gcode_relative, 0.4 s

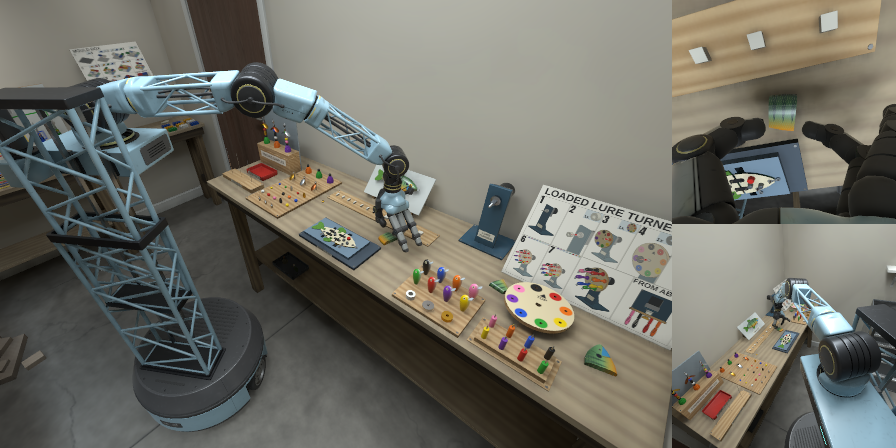R 181 -887 47, 0 0 -100, -76 -65 0, 45, tips 0 -35 158, 30 124 157, 0 33 160, -30 125 157. Base. Camera -779 -884 773, 79 16 -59, 17 -98 -4

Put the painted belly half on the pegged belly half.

G91 G1 X0.2 Y1.7 Z-24.3 A0.0 B0.0 C0.0 S44.7
